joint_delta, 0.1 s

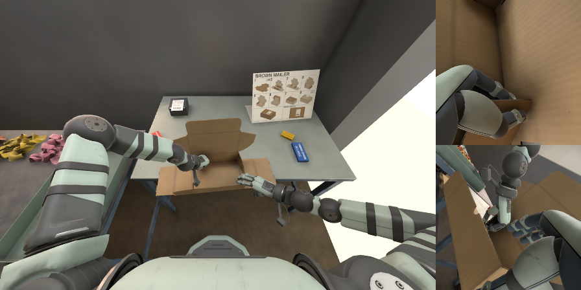R joints 76 77 55 133 -13 1 -126, 356 -122 878, 28 45 -85, 44 72 53, 81, tips 12 -9 103, 18 87 105, 3 89 105, -10 87 103. L joints 103 20 41 106 23 26 -68, 492 86 803, 13 25 -96, -66 74 11, 0, tips 13 -31 103, 16 -41 103, 4 -40 104, -11 -37 101. Torso joints 737. Base. Head 0 52. Camera 126 -2 1463, 61 0 -79, 0 -100 0

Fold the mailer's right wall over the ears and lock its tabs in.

R444546468512388498454500t500499499i500501500m500501500r500503500 L492500496494495498496500t504473486i501513493m500507496r501503499 B500500500
